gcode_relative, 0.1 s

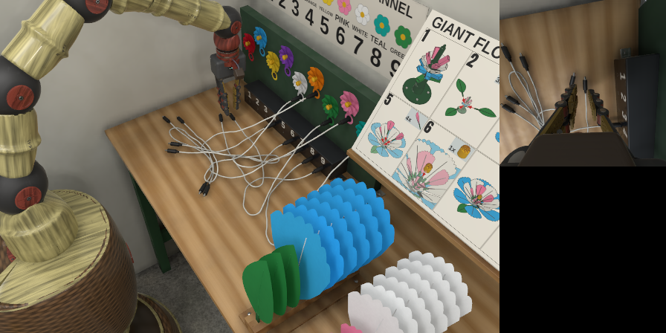R 638 202 63, -1 4 -100, 100 -4 -1, 24. Camera 180 -831 919, 32 63 -71, 88 -48 -4

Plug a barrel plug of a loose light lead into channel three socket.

G91 G1 X0.1 Y-0.3 Z-3.9 A0.0 B0.2 C0.0 S23.6
